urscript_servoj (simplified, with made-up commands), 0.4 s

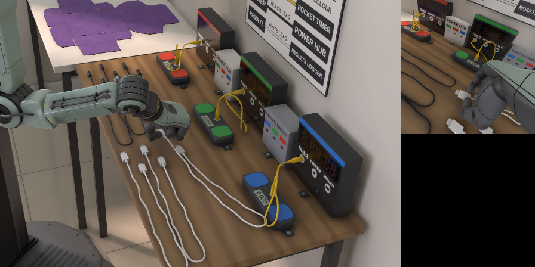R joints -9 -5 118 37 -94 -31, 403 201 810, -24 17 -96, 57 82 0, 4, tips 22 39 128, 24 70 131, 8 54 76, -13 52 68. Torso joints 620. Base. Camera 1005 -902 1702, -34 75 -57, 90 43 4
servoj([-0.1582, -0.0955, 2.0680, 0.6396, -1.6416, -0.5447])
rq_move(247)
set_thumb([0.022, 0.039, 0.128])
set_index([0.024, 0.070, 0.131])
set_middle([0.008, 0.054, 0.076])
set_ring([-0.013, 0.052, 0.068])
set_torso([0.620])
set_base([0.000, 0.000, 0.0000])

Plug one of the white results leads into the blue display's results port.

servoj([-0.1204, -0.0026, 2.0682, 0.5220, -1.6037, -0.2980])
rq_move(255)
set_thumb([0.023, 0.051, 0.123])
set_index([0.026, 0.058, 0.124])
set_ring([-0.013, 0.051, 0.068])
set_base([0.000, 0.000, 0.0002])
